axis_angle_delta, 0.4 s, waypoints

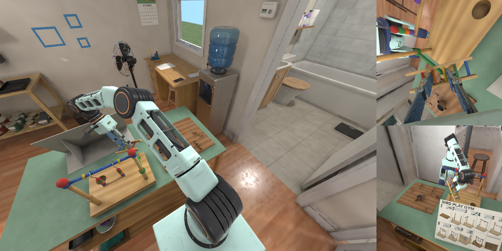R 515 181 189, -40 -33 -85, 59 62 -52, 38. Base. Camera -9 94 751, 61 -36 -70, -50 -87 0

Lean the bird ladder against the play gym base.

position: -5.4 5.6 -2.0; rotation: 0.00 0.25 0.97 26.2; gripper: 2.7
base: 0.0 0.0 0.0
